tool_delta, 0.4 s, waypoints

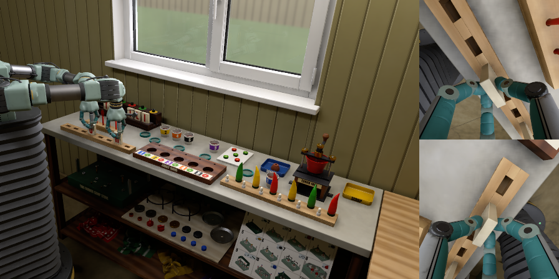R -407 738 1573, 0 100 1, -48 0 -87, 14, tips 0 -19 146, 10 7 146, -12 8 145. L -567 738 1663, 0 100 0, 49 0 87, 7, tips 0 17 146, 5 -7 142, -5 -7 142. Base. Camera 809, 3 42 91, 100 -7 0

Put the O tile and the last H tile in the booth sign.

R512477428500500513519t500535476i464478463m536478466 L499524428500500509524t500467478i471521469m529521469 B500500500
